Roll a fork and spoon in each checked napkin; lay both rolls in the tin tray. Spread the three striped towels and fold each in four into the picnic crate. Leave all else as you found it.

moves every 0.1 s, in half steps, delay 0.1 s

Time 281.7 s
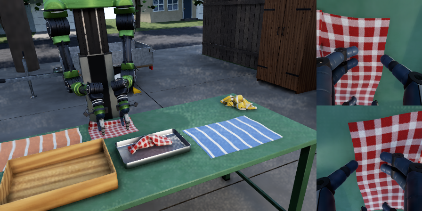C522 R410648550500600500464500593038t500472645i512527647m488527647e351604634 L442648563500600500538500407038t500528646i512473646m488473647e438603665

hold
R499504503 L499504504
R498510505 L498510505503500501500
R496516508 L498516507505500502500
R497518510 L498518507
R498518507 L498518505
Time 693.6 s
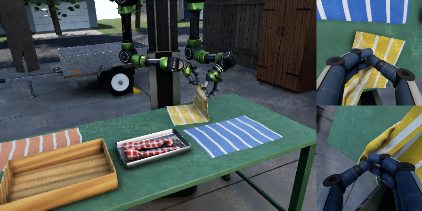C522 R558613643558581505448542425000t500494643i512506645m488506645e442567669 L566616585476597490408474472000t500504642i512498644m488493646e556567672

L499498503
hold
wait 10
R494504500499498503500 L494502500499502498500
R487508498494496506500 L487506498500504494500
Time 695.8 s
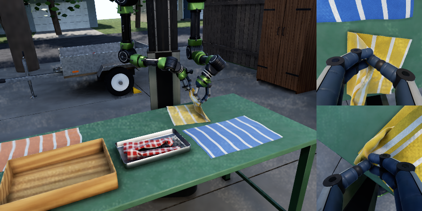C522 R543624640539592497453518414000t500494643i512506645m488506645e440567670 L554624582491600497402491482000t500504643i512498644m488493646e557567672

R433542490487482528500 L447536487502510489500
R433542490488482527500 L445538490503510490500
R433542490490482527500 L447540489502510493500
R435544489492484524500 L447542489502510495500
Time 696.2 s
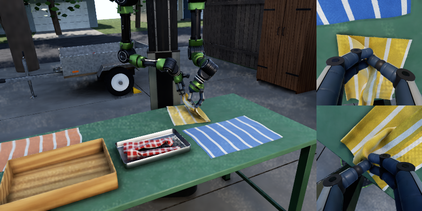C522 R532631638525597493460504409000t500494643i512506645m488506645e439566671 L545630580498600499401498488000t500504643i512498644m488493646e558567669

R435546489493484522500 L447544489501510496500
R432548488495486521500 L447546489499512498500
R430552489497484522500 L447552489500512500500
R430552487499484522500 L448556491500514500500
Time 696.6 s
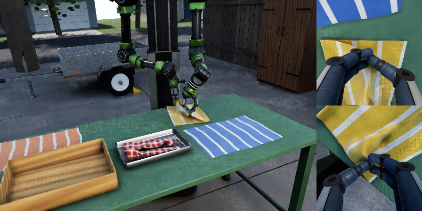C522 R521639635514599492468496405000t500494643i512506645m488506645e439566672 L536638578500600500400500494000t500504643i512498644m488493646e559567664

R436552487500486519500 L450556490498512501500
R443546488502488516500 L455552493498510501500
R457540492504490511500 L466542495
R468532494505494507500 L476534498
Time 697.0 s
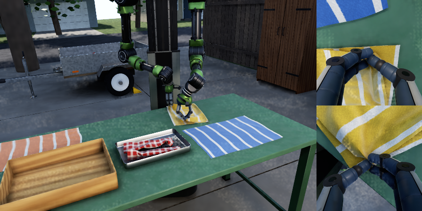C522 R510647633504600493476494403000t500494643i512506645m488506645e440566673 L528647576501600500400501500000t500504643i512498644m488493646e558567659

R478524497506496504500 L485526499
R485518499 L489520500
R492510501503498503500 L494512500
R496506501
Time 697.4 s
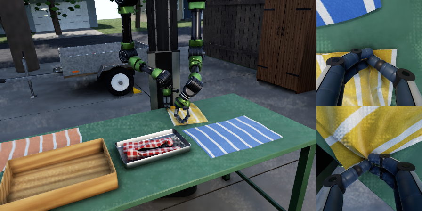C522 R506651632502600496479497402000t500494643i512506645m488506645e441567672 L526651575500600500400500501000t500504643i512498644m488493646e557566656

R500502500 L498502501
hold
hold
hold
hold
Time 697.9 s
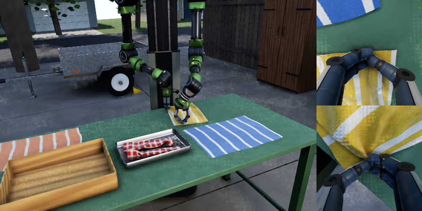C522 R506652632501600497479497402000t500494643i512507645m488506645e442567671 L525652575500600500400500501000t500504643i512498644m488493646e557566655

Rt500505498i500496499m500495498 Lt500496498i500502499m500505497
R499500503t500499501i500501501m500501500 Lt500503501i500496501m500499500
Rt500494502i500504501m500505501 Lt500507503i500492502m500496501
Rt500493502i500505501m500505501 Lt500508503i500492502m500495501
Rm500505501 Lt500507502
Rt500495501i500505501m500505501 L499498503t500506501i500494501m500495501
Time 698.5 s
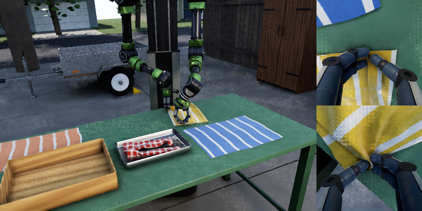C522 R506652632501600497479497402004t500489645i512510646m488510646e442567671 L525652575500600500400500501004t500511645i512490646m488490646e557566655

R499498504t500496500m500504500
Rt500496500i500504500m500504500 L496498501t500504500i500495500m500496500
R500498506t500496500i500504500m500504500 L494498502t500503500i500496500m500496500
R501498508i500504500 L492498501t500503500
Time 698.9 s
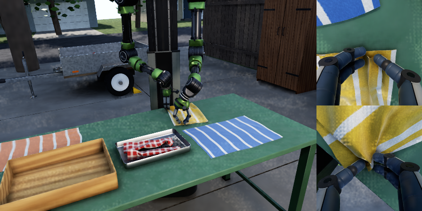C522 R506652633501600497479497402014t500484646i512515647m488515647e441567672 L525652575500600500400500501014t500517646i512485646m488485647e557566655

R500498511t500496500i500504500m500504500 L492498501t500503500i500496500m500496500
R500498511i500504500 L492496501t500503500i500496500m500496500
R500498511t500497500m500503500 L490496501t500503500
R500498513t500497500i500503500m500503500 L487496500t500503500i500497500m500497500
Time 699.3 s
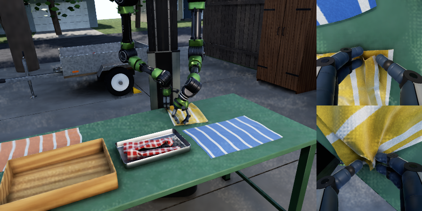C522 R506652634501600497479497402022t500480646i512519647m488519647e441567672 L524652575500600500400500501022t500520646i512481647m488481647e557566655

R498498518 L485498499
R497498522t500498500i500502500m500502500 L480498498t500502500i500498500m500498500
R495496523 L478496499
R497492522t500499500i500501500m500502500 L478490499t500502500i500498500m500499500
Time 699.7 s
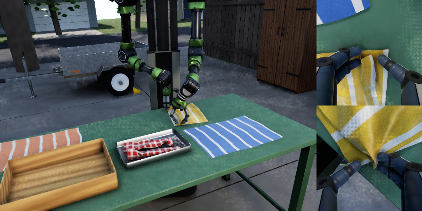C522 R506651637501600497479497402027t500477646i512522647m488521647e439566673 L521652575500600500400500501027t500523646i512478647m488478647e556566654

R498476518499506498500t500499500i500501500 L483476500500496500500i500499500
R498460513497512497500t500498500i500502500m500502500 L489458500501492502500i500498500m500498500
R498450505494518496500 L494450502501490502500i500499500
R497448499494522496500 L500448500500488500500t500501500i500499500
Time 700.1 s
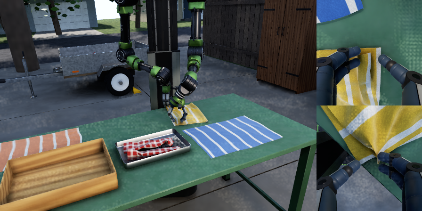C522 R505647639502600496476496403031t500476646i512523647m488523647e436566675 L519647575500600500400500498030t500524646i512477647m488477647e556566655

R496450489492526496500 L506450500500484500500i500499500
R493452481492528494500t500499500i500501500m500501500 L512452498500482500500t500502500m500499500
R491456474491532493500 L518454496500480500500i500499500
R490460472491532493500 L521458495500482500500
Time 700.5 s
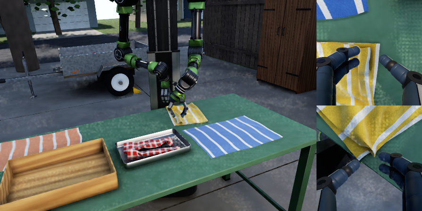C522 R505639637504600491462493408033t500474646i512524647m488524647e432565679 L520639574500600500401500490033t500526646i512476647m488476647e557567658

R493472479494524494500 L518472498500486500500
hold
hold
R500498500
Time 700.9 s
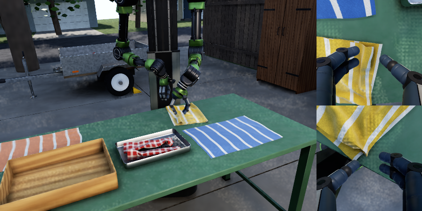C522 R504635633506599487450492414034t500474646i512525647m488525647e429564683 L522635574500600500402500482034t500527646i512475647m488475647e557567660

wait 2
B501504499
B504516494
L501498502 B509531489
B512544485
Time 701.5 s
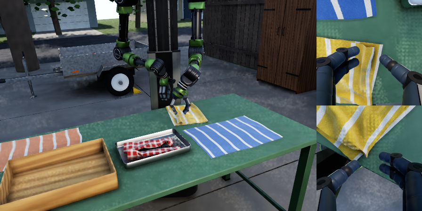C522 R505635633506599487449492414034t500474646i512525647m488525647e432563683 L523635573500600500402500483034t500527646i512475647m488475647e560567659

B513549483
B513546484
B510535488
B505519493
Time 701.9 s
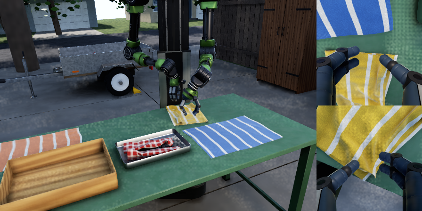C522 R523635627504599487446491416034t500474646i512525647m488525647e450564680 L538635567499600500401499487034t500527646i512475647m488475647e577567652

hold
hold
hold
R504500501
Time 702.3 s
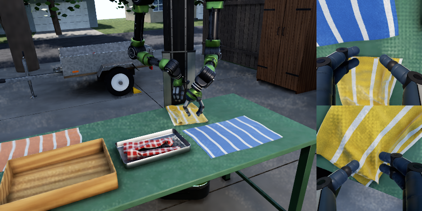C522 R525635626505599487445492417034t500474646i512525647m488525647e455563681 L540635565500600500401500489034t500527646i512475647m488475647e581567650

hold
hold
hold
hold
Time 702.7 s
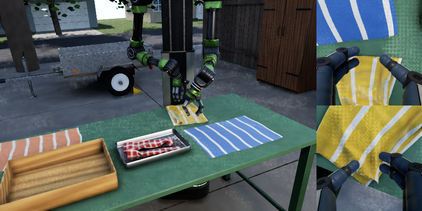C522 R526635626505599487445492417034t500474646i512525647m488525647e455564680 L541635565500600500401500488034t500527646i512475647m488475647e581567649

hold
hold
hold
hold
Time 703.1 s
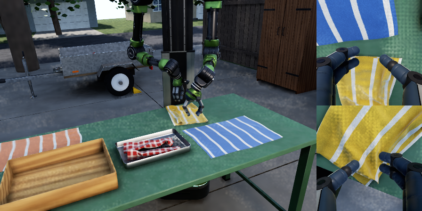C522 R526635626505599487445492417034t500474646i512525647m488525647e455563680 L540635565500600500401500488034t500527646i512475647m488475647e581567650

R510492492500502500500t500499500i500501500m500501500 L515492495500498500500i500499500m500499500
R521484482500506500500t500498500i500502500m500502500 L530484487500496500500t500501500i500498500m500498500
R537470461502512499500 L554470473500494500500
R553460445503518497500t500498500i500502500m500502500 L575460459500490500500t500502500i500498500m500498500
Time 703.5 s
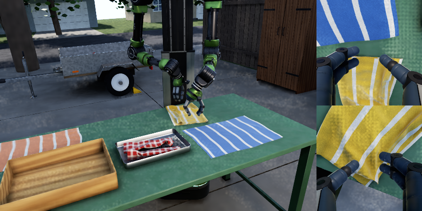C522 R527634625505599487444492418035t500473646i512526647m488525647e456564679 L542634564500600500401500488035t500527646i512474647m488474647e581567649

R563454433503522497500 L588454448500488500500
R568452429504524499500t500498500i500502500m500502500 L594452441500488500500t500502500i500498500m500498500
R570456427504524499500 L593456440499488498500
R571458424504524499500t500498500i500502500m500502500 L591458438499488498500t500502500i500498500m500498500
